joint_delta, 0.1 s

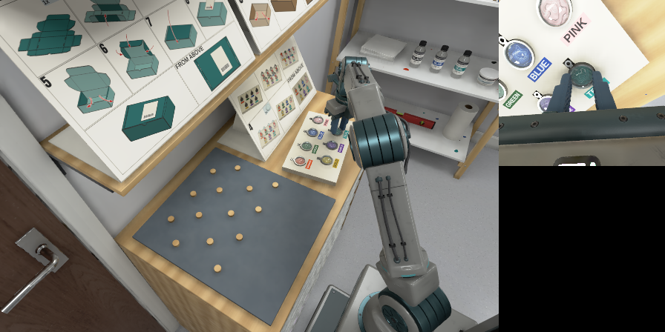R joints 25 34 -40 79 22 74 -36, 426 -432 41, 2 -1 -100, -50 -87 0, 27. Torso joints 335. Base. Camera 219 368 763, 38 -53 -76, -83 -56 -4

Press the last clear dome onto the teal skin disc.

R502508504507503490497491 B500500500
